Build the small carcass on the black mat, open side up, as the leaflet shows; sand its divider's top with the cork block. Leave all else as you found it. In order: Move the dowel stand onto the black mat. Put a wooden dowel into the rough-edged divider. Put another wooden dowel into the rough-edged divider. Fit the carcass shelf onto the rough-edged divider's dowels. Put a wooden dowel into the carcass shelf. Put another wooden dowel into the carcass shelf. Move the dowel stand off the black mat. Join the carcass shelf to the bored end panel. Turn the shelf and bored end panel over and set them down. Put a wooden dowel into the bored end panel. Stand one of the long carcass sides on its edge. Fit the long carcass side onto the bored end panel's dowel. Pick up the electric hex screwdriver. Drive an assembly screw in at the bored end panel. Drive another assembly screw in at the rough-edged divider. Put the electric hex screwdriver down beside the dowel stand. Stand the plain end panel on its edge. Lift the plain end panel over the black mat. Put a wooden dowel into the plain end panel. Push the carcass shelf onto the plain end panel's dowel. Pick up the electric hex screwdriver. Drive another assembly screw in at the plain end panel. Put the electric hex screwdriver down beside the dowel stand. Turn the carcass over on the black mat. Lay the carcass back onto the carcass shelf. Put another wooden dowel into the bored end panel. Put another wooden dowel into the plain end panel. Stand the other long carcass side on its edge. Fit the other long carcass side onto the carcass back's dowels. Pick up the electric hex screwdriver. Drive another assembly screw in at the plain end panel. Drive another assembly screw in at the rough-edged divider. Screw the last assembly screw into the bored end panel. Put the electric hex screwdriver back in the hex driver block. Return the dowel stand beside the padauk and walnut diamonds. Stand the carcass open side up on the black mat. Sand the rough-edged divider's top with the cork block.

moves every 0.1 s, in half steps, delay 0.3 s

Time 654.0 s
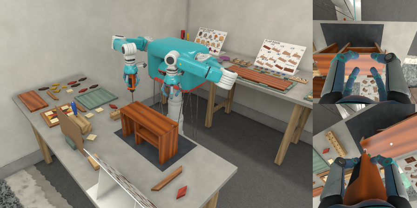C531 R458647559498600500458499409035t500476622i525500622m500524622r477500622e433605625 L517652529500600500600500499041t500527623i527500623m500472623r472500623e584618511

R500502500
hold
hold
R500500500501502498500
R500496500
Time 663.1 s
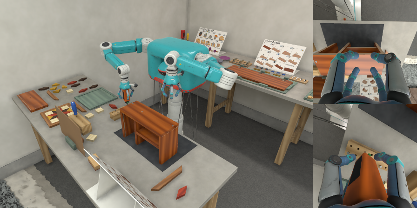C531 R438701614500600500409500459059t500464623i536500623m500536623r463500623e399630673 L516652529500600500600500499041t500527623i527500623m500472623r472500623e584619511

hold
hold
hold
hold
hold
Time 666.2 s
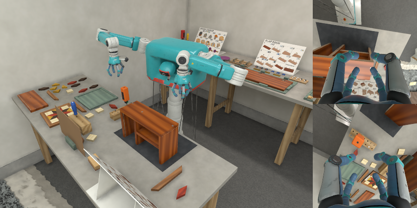C531 R427652604500600500417500444059t500464623i536500623m500536623r463500623e394605668 L536652529500600500599500517041t500527623i527500623m500472623r472500623e605618523

B501513574
R500496500 B501515576
B502517573
B503520572
B503522566
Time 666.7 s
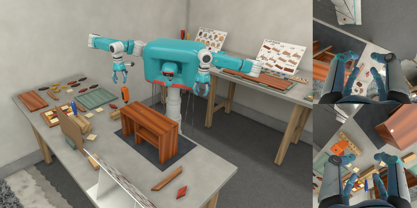C531 R440652577500600500437500422059t500464623i536500623m500536623r463500623e390605630 L565652536500600500590500543041t500527623i527500623m500472623r472500623e634618550

B503524556
L499496502 B504526549
B503528540
B503530526
R497498503 L498498501 B502531523
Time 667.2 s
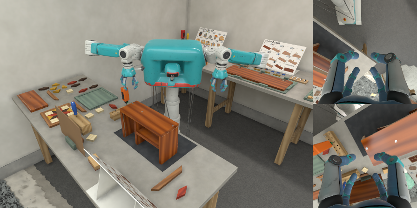C531 R458652556500600500459500409059t500464623i536500623m500536623r463500623e397605594 L590652549500600500576500565041t500527623i527500623m500472623r472500623e652618580

B501532512
R499498504500502500500 B499533505
L499496502 B492533505
B479532507
B466530521
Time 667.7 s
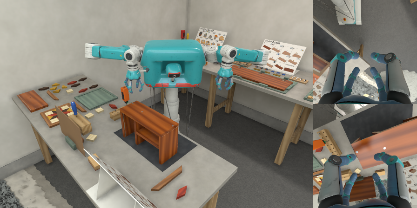C531 R462652551500600500464500407059t500464623i536500623m500536623r463500623e399605586 L595652551500600500572500569041t500527623i527500623m500472623r472500623e655618586

B457528524
B448527524
B442526524
B439525524
B438524524
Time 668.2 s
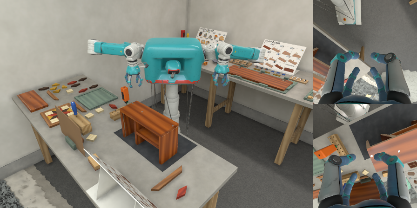C531 R461652573500600500461500408059t500464623i536500623m500536623r463500623e398605610 L593652569500600500574500567041t500527623i527500623m500472623r472500623e655618602

B441523523
B446522523
B454521523
B465521523
B478521523
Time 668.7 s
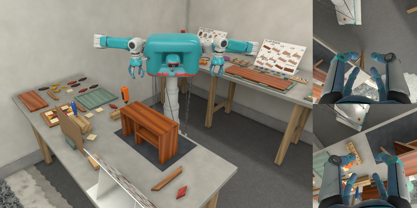C531 R462652605500600500461500408059t500464623i536500623m500536623r463500623e400605641 L595652601500600500574500567041t500527623i527500623m500472623r472500623e656618634

L499500496 B490521522
B496521516
B499521496
L497496503 B500521477
R497496505 B499521457
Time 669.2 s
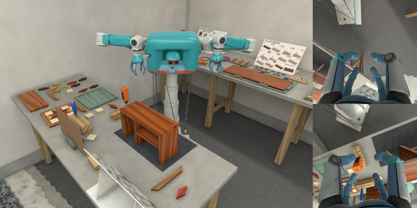C531 R465652613500600500463500407059t500464623i536500623m500536623r463500623e401605649 L597652612500600500573500569041t500527623i527500623m500472623r472500623e658618646

L498498501 B499520445
R498498501 L498498499 B499518444
R500498500 L501498498 B500516435
B501514430
B500512426
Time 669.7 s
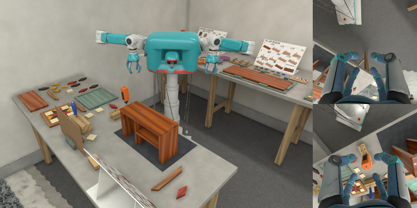C531 R452652625500600500449500414059t500464623i536500623m500536623r463500623e396605669 L583652603500600500582500557041t500527623i527500623m500472623r472500623e648619628

R499498502 B501510423
L499498502 B502507428
B502505431
B502503434
B503501440
